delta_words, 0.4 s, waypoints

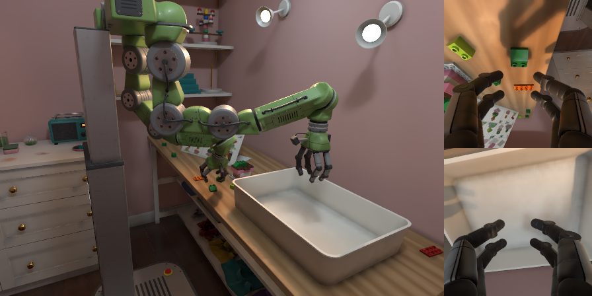R 306 347 822, 0 100 0, -35 0 94, 41, tips 18 -28 147, 18 29 147, -18 28 146, -18 -28 146. L -30 497 1126, -19 85 50, -93 0 -36, 47, tips 18 32 147, 18 -32 147, -18 -31 146, -18 31 147. Base. Camera 562, 1 31 95, 100 -3 0

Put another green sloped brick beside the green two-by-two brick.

R right 0 open 1t500500500i500500500m500499500r500500500 L left 3 down 29 away 3 tipaway 0 close 14t500494500i500506500m500505500r500495500 B500500500
